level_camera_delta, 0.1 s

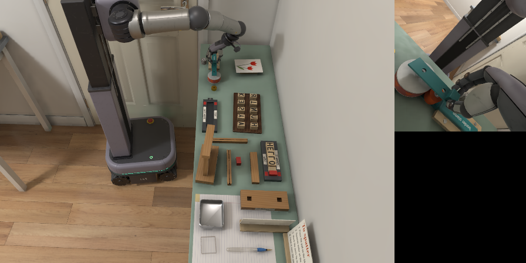R 84 1013 1240, -3 100 -4, -100 -3 4, 16, tips 13 25 104, 19 53 106, 5 53 105, -9 36 47. Base. Camera 1075, 0 79 62, 100 0 0

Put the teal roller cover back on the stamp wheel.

R500503499500500500485t501511497i499495498m500495498r500500500 B500500500
